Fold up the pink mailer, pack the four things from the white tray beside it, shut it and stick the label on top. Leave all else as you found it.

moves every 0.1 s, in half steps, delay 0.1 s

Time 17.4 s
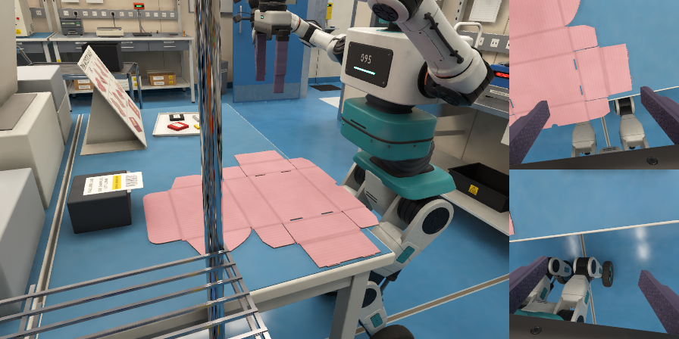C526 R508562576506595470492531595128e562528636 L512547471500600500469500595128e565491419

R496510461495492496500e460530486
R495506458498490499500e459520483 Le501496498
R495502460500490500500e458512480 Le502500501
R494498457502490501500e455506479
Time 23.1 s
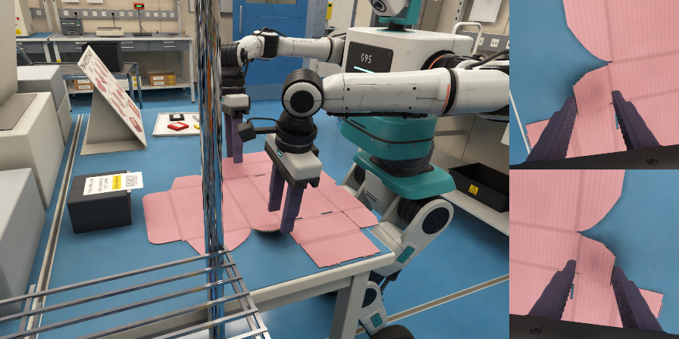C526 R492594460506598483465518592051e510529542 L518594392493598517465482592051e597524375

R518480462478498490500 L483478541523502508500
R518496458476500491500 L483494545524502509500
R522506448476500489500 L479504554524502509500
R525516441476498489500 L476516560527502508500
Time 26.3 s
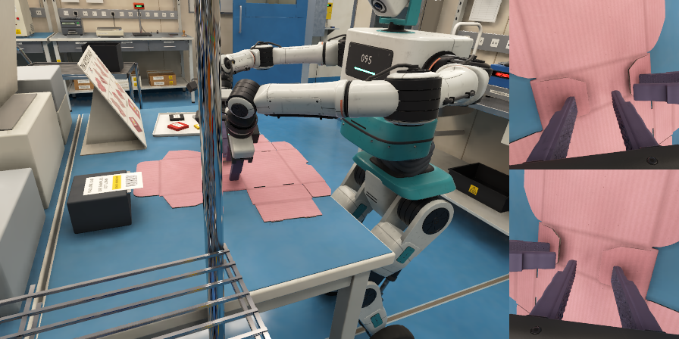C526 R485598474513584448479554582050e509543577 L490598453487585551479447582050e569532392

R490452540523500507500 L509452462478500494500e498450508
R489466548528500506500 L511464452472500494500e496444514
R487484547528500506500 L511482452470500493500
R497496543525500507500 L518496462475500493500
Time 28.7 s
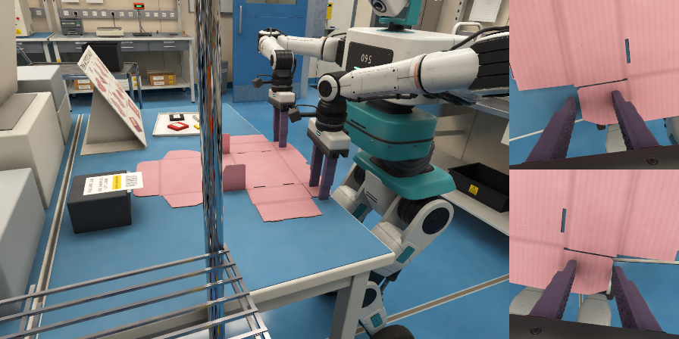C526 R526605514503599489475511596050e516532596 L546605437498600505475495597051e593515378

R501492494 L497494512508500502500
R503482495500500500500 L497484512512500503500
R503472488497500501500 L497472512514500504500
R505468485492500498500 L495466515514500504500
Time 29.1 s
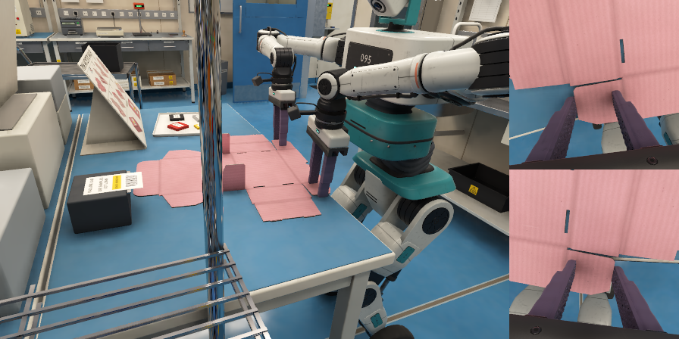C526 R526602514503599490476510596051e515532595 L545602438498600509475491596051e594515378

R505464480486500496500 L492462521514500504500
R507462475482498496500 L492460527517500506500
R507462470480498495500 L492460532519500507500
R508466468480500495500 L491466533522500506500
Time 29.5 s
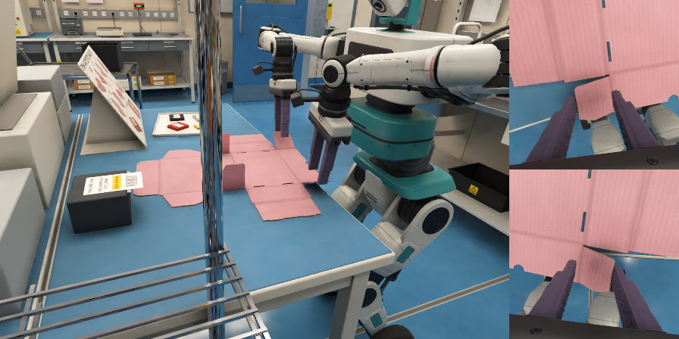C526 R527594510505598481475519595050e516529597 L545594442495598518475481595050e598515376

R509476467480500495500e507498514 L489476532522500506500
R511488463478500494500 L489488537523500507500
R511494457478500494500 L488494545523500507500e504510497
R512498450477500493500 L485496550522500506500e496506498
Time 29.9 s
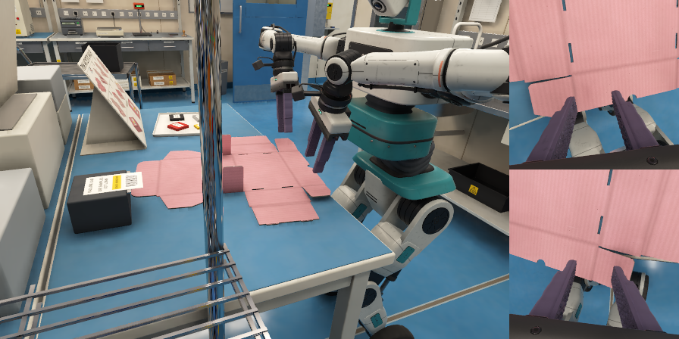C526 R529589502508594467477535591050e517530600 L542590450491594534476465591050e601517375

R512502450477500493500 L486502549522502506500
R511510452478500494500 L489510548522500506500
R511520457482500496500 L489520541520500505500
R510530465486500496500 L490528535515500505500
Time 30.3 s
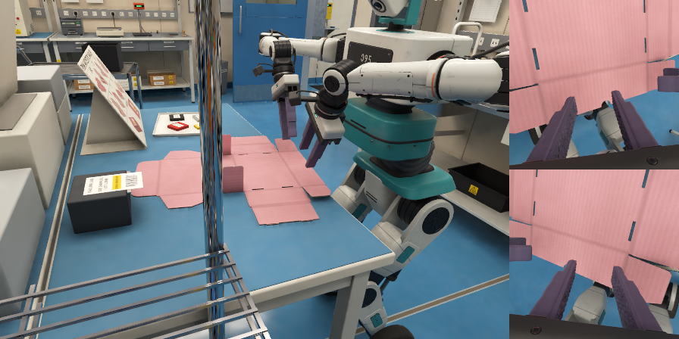C526 R532591491512587452478550584050e517534599 L540591461488587548478450584050e600520375

R507534475492500498500 L493534525
R503532484 L496532518502500501500
R503520493 L498520510
hold
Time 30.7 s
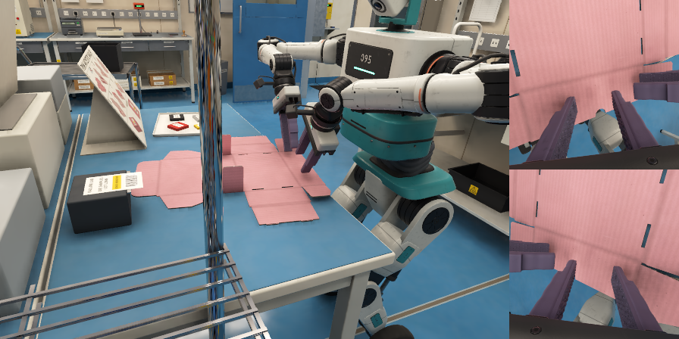C526 R533598486513584448479554581050e516540597 L538598466487584552479446581050e596524375

R500500500
R499496502 L502496496
R497478512506500501500 L501478487492500498500
R493460523516500503500 L505460476485500495500e502462505
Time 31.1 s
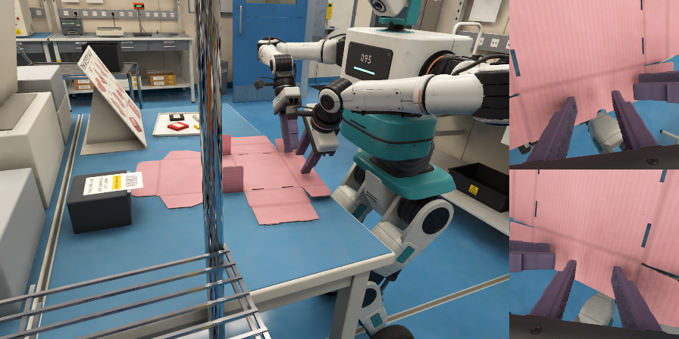C526 R533597487513584448479553582050e516540597 L538597465487584552479447582050e596525375

R489460537523500507500 L511460463478500494500e503456508
R487470547527500508500 L514470451473500492500
R489484548528500506500 L513484453471500491500
R483494536526502506500e493466477 L505494461475500493500
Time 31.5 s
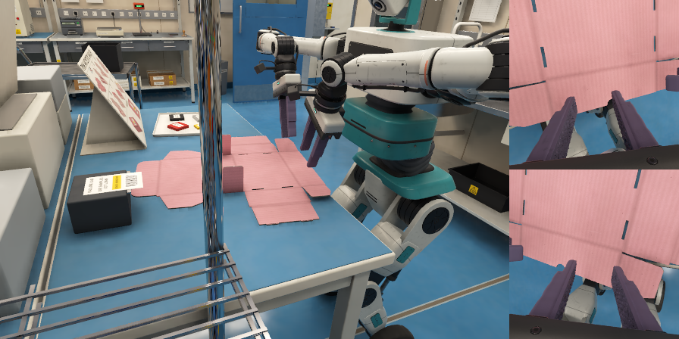C526 R531589495509593464477537590050e515532595 L541590456491593536477463590050e597516377

R448500511517508501500 L478500467484500497500
R417500488507516494500 L452500471
R430504476501534487500 L444502465496500498500
R459502470501552483500 L452506456496500498500e486500507
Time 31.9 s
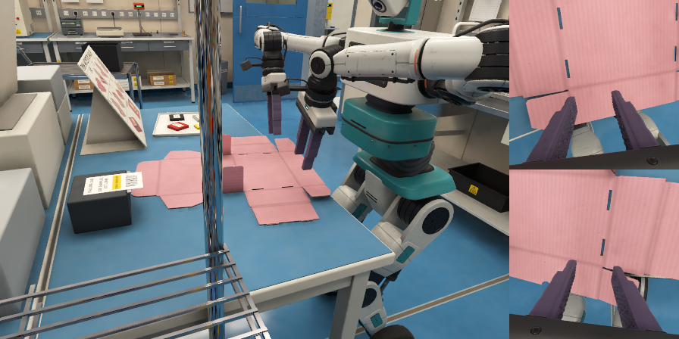C526 R518589497508596473487528595050e513528591 L534589449493596527476473593050e593513379

R481502469502558481500 L470508446494500499500
R490502469502558481500 L484510435490500498500
R492502470502558481500e494494480 L491512430488500497500
R492502470500558480500e496492485 L495512431487500499500
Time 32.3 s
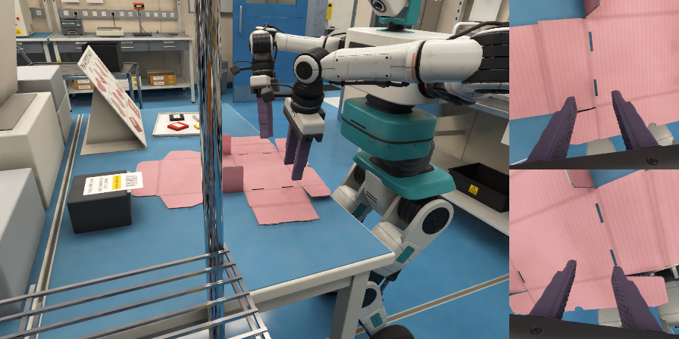C526 R514590490510595471532524591050e511529585 L528591436495598521476478595050e592514379

R490502469500560480500 L497512430487500499500
R492502470502560481500 L497514430488500497500
R493502468502558481500 L497516430488500497500
R492502470500558480500 L496518434490500498500e509504495
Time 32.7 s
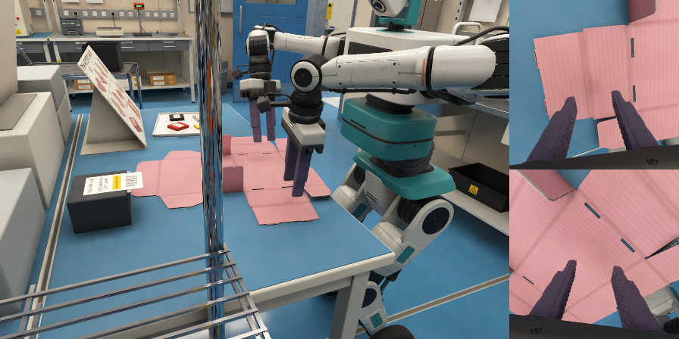C526 R512590483510594468573515567050e510528581 L527594421497599513475487596050e595516378

R491508472500558480500 L497530450492500498500e501504498
R491518472502556481500 L497542468494500499500
R492538479500540487500 L498544486
R497550488499522493500 L497532496497500501500
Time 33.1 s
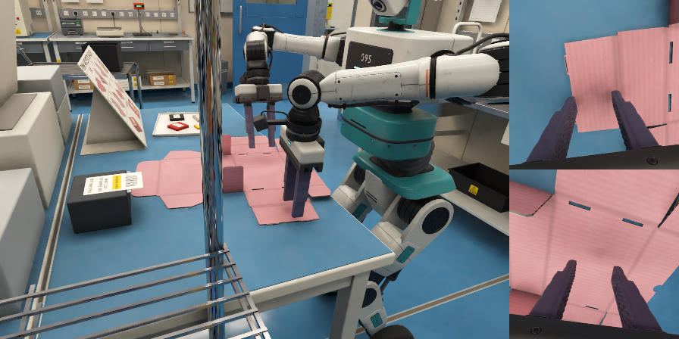C526 R510593477510593465595502531050e509528576 L527602411499600508475492597050e595518377

R499534497 L499516502
R500510500500502500500
hold
hold
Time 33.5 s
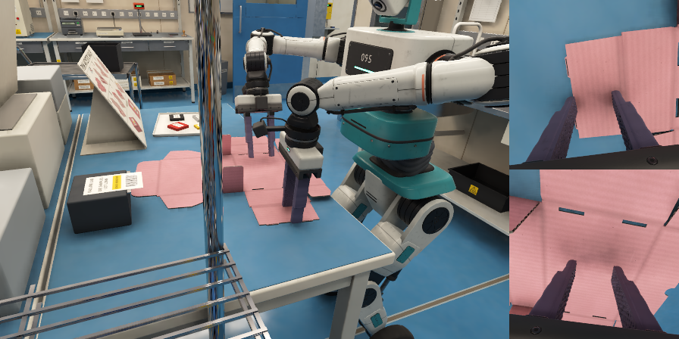C526 R510599476509593464597500525050e509531575 L526604411498600506475494597050e594519377

R508476517499480506500 L501484503
R516456536500460513500 L504462506
R524468549500446518500 L516454518505500503500
R527490555502440519500 L529466531508502502500
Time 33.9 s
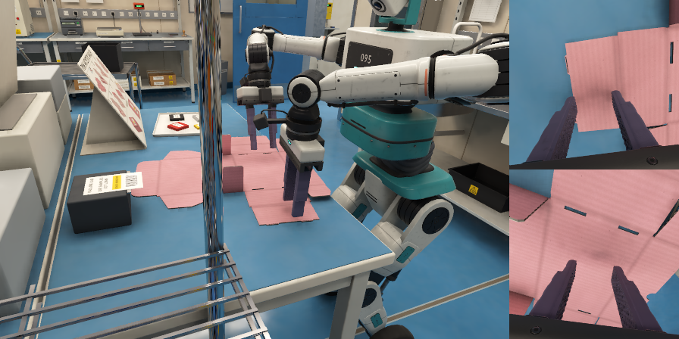C526 R512593481510593466590507544050e509529579 L527599412498600507475493597050e595518377

R525500554502438519500 L538482538508502502500
R525502556501436521500e512494536 L539492540508502502500e528498493
R526502557501436521500 L540494543508502502500e528498493
R526502558504436520500 L540494543511504501500e528504491
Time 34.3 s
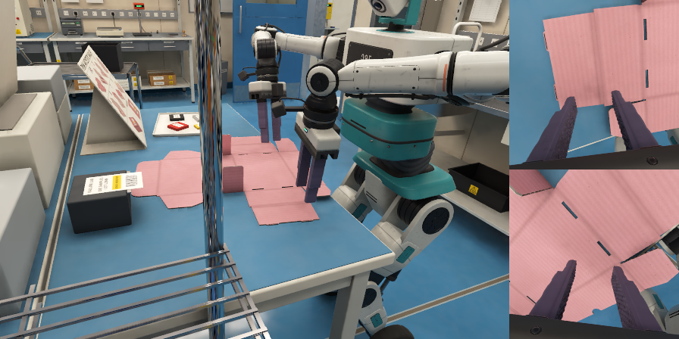C526 R518593494510595471557518580050e512528587 L535595420496599513477487596050e602517375

R525500556504436520500 L540500543511504501500
R525502556501436521500 L537508539508502502500
R525506556501438521500 L527524528
R524514553502440519500 L512538517504502500500
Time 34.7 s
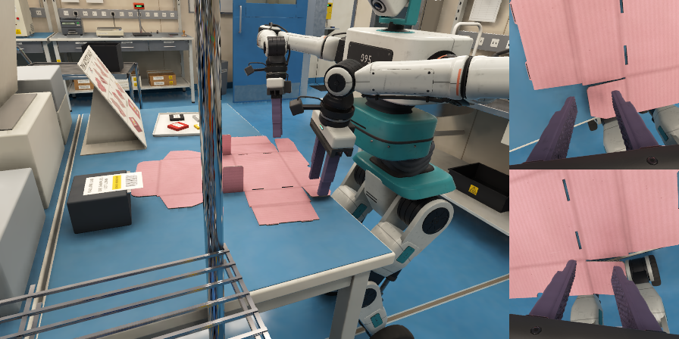C526 R524594506507597477509523597050e516528596 L544596429495598519479480596050e607518373

R517538534503458512500 L503536508
R510558516502478505500 L501526503
R505542504501490503500 L500514500
L500504500
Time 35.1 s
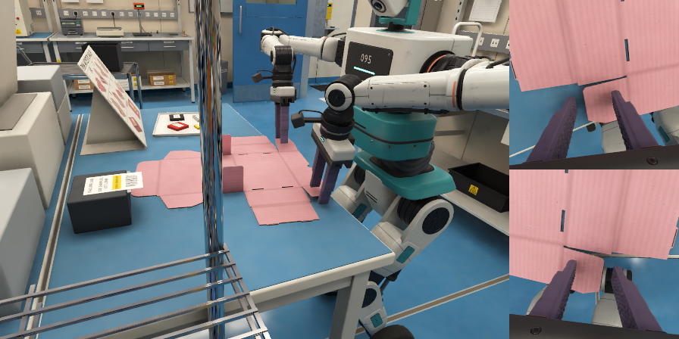C526 R527602513505598479480521596050e518532602 L545603431496598521480479596050e607521373

hold
hold
R502500490e493494486 L497500512
R505500480e488492474 L496500522
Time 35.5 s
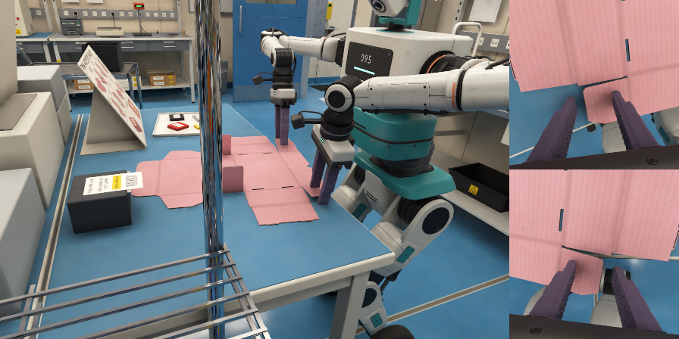C526 R527603512504598480480521596050e518533601 L545603431496598521480479596050e607521373

R505500480498500499500 L495500520502500501500
R502498486496500498500 L497498512
R502490490496500500500 L498490510504500502500
R503480488494500499500 L498482514506500501500
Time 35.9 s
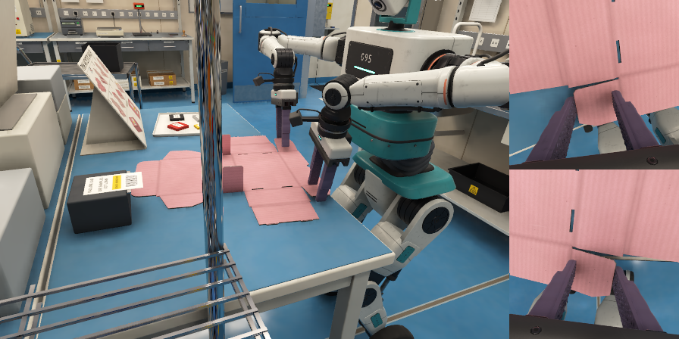C526 R528602509505598479480522596050e516532598 L544602434495598521480478596051e604520373

R504474482494500499500 L496474518506500501500
R504472478494500499500 L495472524506500501500
R505472476495500497500 L494472526506500501500
R506472472495500497500 L494470528507500503500
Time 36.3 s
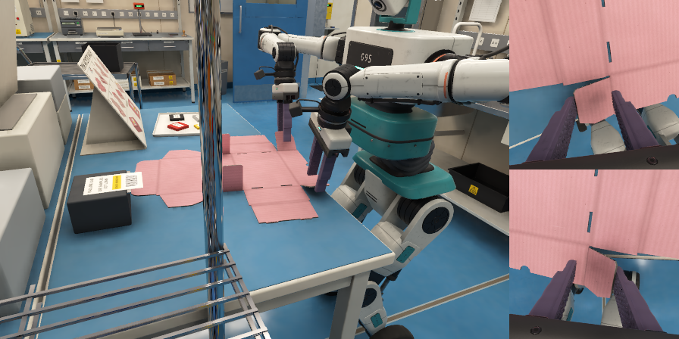C526 R529597505505597475480525595050e516530597 L543597438495597525479475595050e604519374

R509472467490500498500 L493470534510500502500
R508474464487500499500 L492474536512500503500e496490505
R504486478492500498500 L493486523508500502500
L498496508
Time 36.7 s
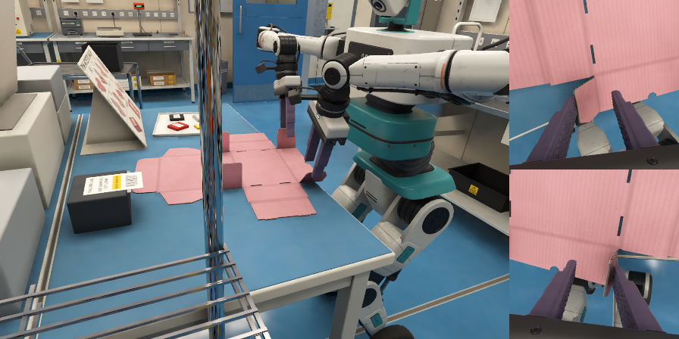C526 R530591499506595469480532593050e515529594 L542591445493595531480468593050e602517375

hold
hold
hold
R500498500496500500500 L497492512508500502500
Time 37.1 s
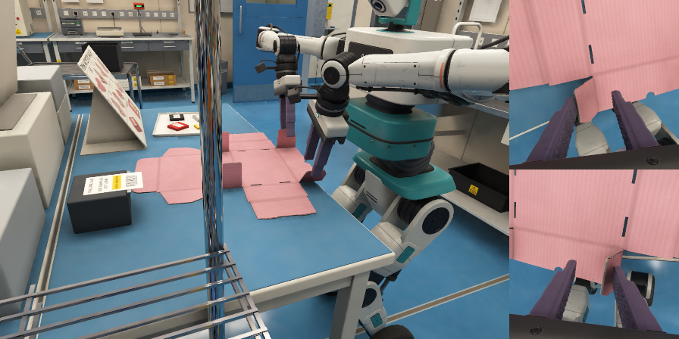C526 R530591498507595468480532593050e515529594 L542591445493595531480468593050e602517375

R498496499492498498500 L493486523516498503500
R498494499490498498500 L492490532514498504500
R496494498488500497500 L492496536510500502500
R496494500488500497500 L492500540508500502500
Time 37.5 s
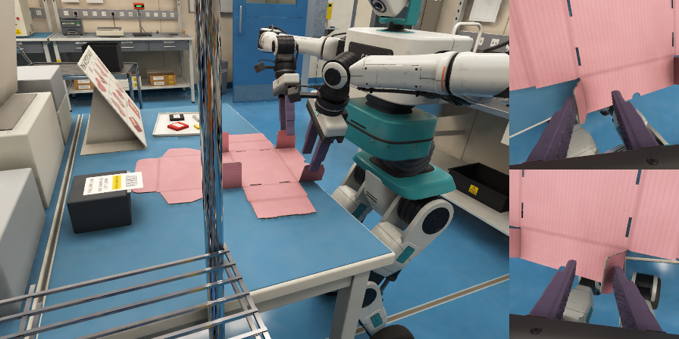C526 R530590498508592463480538590050e516531597 L540589451491591539480460589050e602518374

R499496497488498497500e513500519 L490504540508500502500
R504502482486498496500 L490508540512500503500
R507510466484500497500 L489512541515500505500e488508501
R509522462486500498500 L491520538515500505500
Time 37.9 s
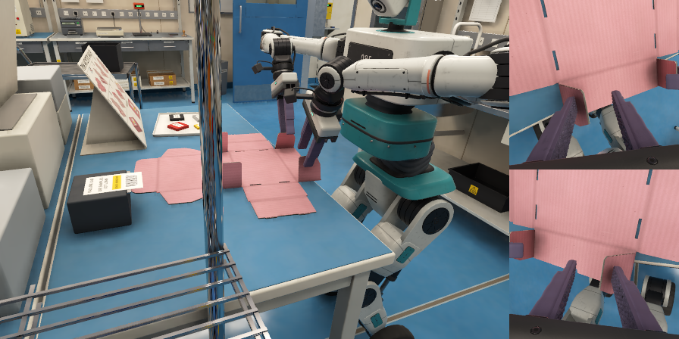C526 R530590495511588454480548586050e519532602 L538590460489588546481452586050e598519376

R510530465488500497500 L493528534514500502500
R506534472492500498500 L496534527
R504532482 L496534518
R502520492 L498522510
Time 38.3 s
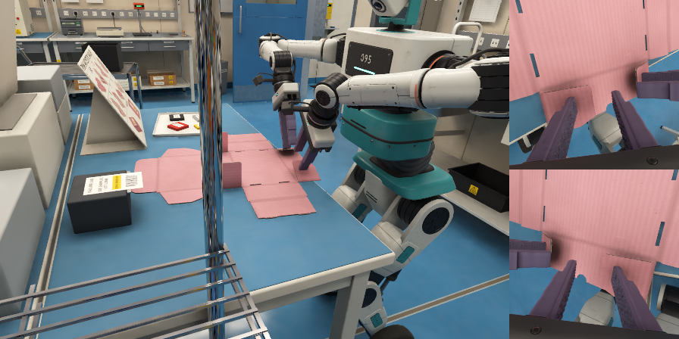C526 R532596489512584447481554582050e517537599 L537596466488584553481446582050e594522376

hold
hold
R499498502 L501496498
R498480510506500501500 L503478488494500499500
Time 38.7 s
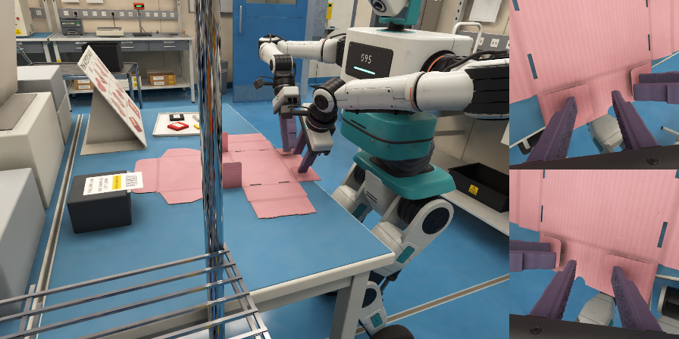C526 R532598488512584447481554582050e517538598 L537598467488584553481446582050e593523377

R493462523516500503500 L505462476484500497500
R491460538523502507500 L509460462476500495500
R489470548528502506500 L511470452472500494500
R489482546528500506500 L511482454472500494500e496460514
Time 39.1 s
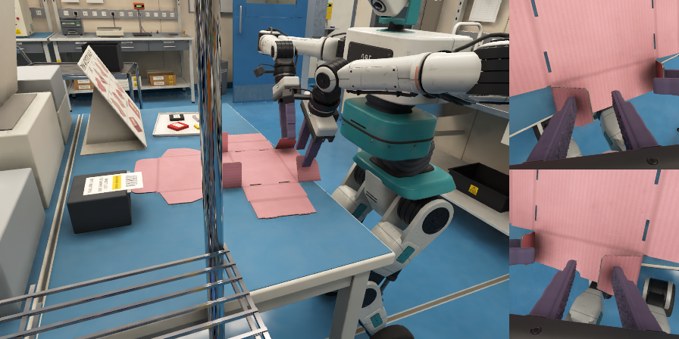C526 R530591494509591459480542588050e516532597 L538591461490591541480458589050e594518377

R483494536526500506500 L503494460475500493500
R449500514516506499500 L480500468485500495500
R416500491507516494500 L453500473
R429502478501534487500 L445502467496500498500
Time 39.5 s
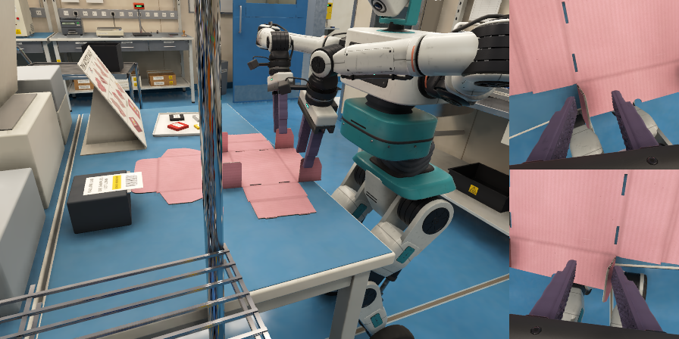C526 R522589500507596473483528594050e515528594 L536589452494596527479472594050e592512380

R461502471501552483500e491496481 L451504459
R480502468502558481500e491492476 L467508449494500499500
R487500467502558481500e492494479 L482512439489500499500
R490502469500560480500 L491512434489500499500
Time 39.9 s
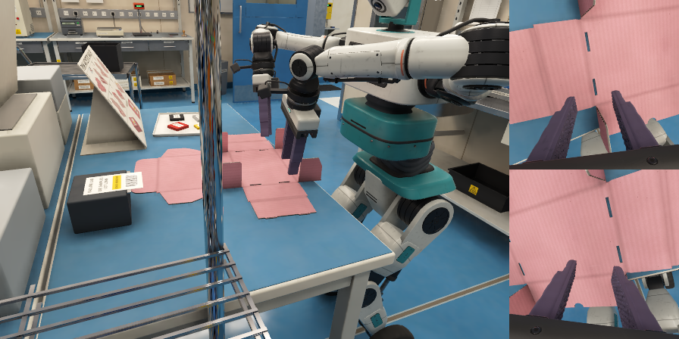C526 R513590494509595472523526594050e513527589 L526591442495597524478476595050e588513381

R492502470500560482500 L492510432489500499500e514498493
R492502470500558480500 L494512433488500497500
R490502469500558480500 L494512433488500497500
R491504472500558480500 L496514434488500497500
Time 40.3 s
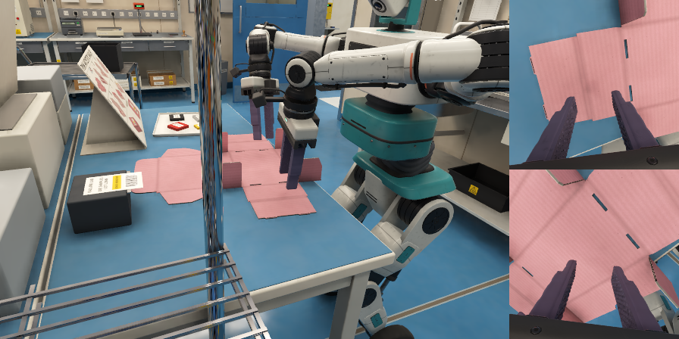C526 R511590487510594468566518573050e511527584 L525593428497599516478484596050e591514380

R491504472500558480500 L496514434489498499500
R489508471500560480500 L495522445489498499500
R491516472502556481500 L496530456492500498500
R492536479500540487500 L498532477
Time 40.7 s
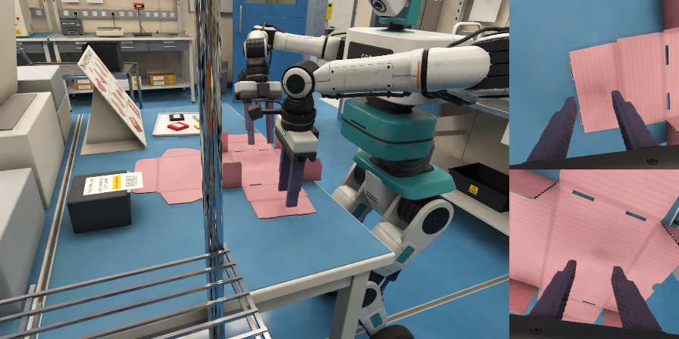C526 R509592480509593465593505537050e510528580 L524597414498600508478492597050e592516378

R497550488499522493500e497516492 L498528495498500499500
R499536497 L499516502
R500510500500502500500 L499504502
hold
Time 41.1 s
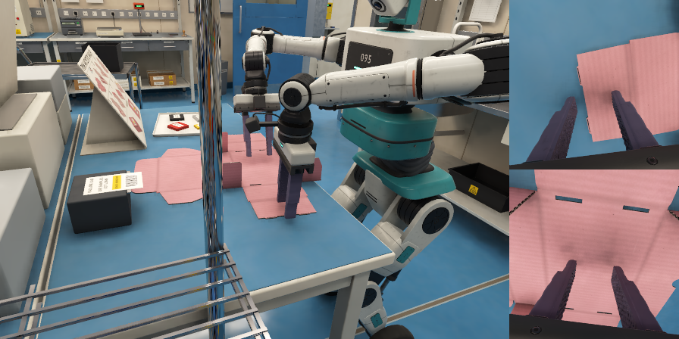C526 R508599478508593463597500522050e509530577 L523602413499600507478493597050e591518378

hold
R496512503500498500500 L500510504
R496524505 L501518507500498500500
R496528503500498500500 L500516513e494498504
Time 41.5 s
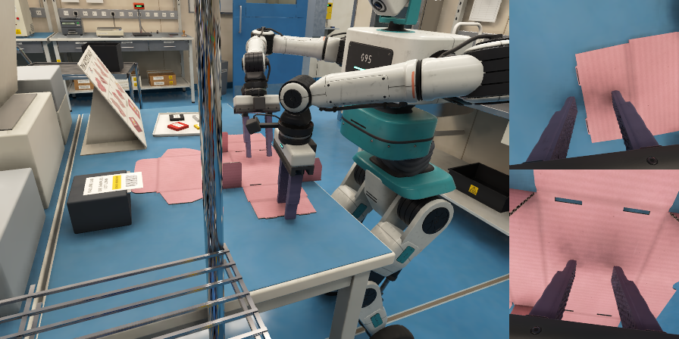C526 R508601478508593464597500523050e509531577 L523604413499600507478493597050e591518378

R499524502 L497506516e490492506
R500520500 L496504518
R499524502 L496502514
L496494509505500503500
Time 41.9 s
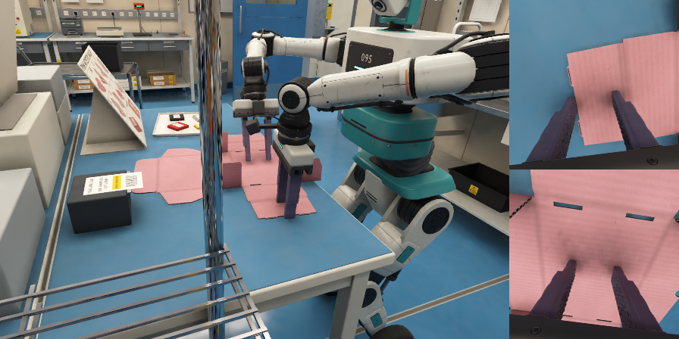C526 R508603478509593463597500523050e509533578 L523604416499600506477494597050e589517380

L496484509510500502500
L495472511512500503500
L495466515512500503500
L492462521514500502500
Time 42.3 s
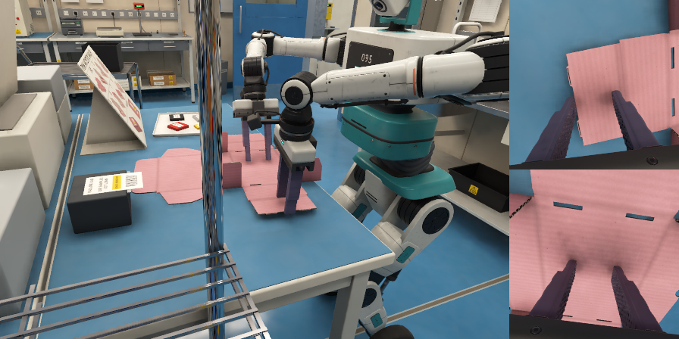C526 R508603478509593463597500523050e509533578 L523600416497599511477489597051e591517379

L492460527516500503500
L491462533520500505500
L489464541522500506500
L484478557522502504500
